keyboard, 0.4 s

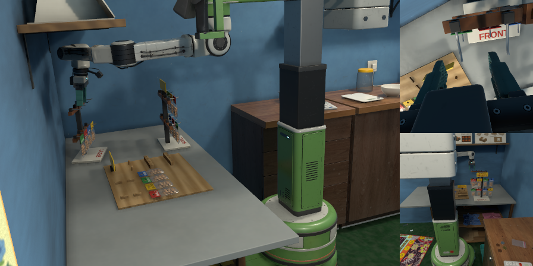R -566 352 1760, -12 99 1, -8 -2 100, 63. Base. Camera 1459, -2 29 96, 100 6 0

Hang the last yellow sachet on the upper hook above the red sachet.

> d71 f41 s29 i2 q1 l10
